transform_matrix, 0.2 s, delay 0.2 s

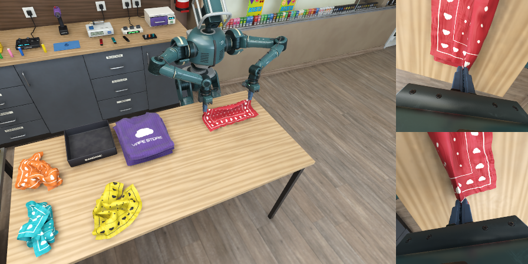R 405 -181 84, 11 -1 -99, 99 -1 11, 2. L 406 173 85, 12 0 -99, -99 1 -12, 2. Base. Camera 1435 -786 1102, -61 34 -72, 43 90 6
right matrix: 0.007 0.993 0.114 0.405 1.000 -0.006 -0.008 -0.181 -0.007 0.114 -0.993 0.084; gripper: 0.002
left matrix: -0.006 -0.993 0.120 0.406 -1.000 0.006 -0.004 0.173 0.003 -0.121 -0.993 0.085; gripper: 0.002
base: 0.000 0.000 0.000

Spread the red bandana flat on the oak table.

right matrix: 0.008 0.985 0.172 0.371 1.000 -0.008 -0.003 -0.180 -0.002 0.172 -0.985 0.056; gripper: 0.000
left matrix: -0.006 -0.984 0.177 0.373 -1.000 0.006 -0.001 0.173 0.000 -0.177 -0.984 0.057; gripper: 0.000
